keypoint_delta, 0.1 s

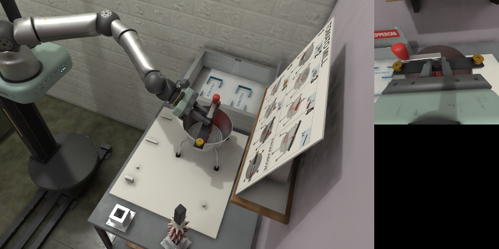R 126 735 626, 85 42 -33, -36 -1 -93, 23. Base. Camera 918, 6 78 63, 100 -7 0

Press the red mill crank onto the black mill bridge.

R500499500492498479508498522 B500500500
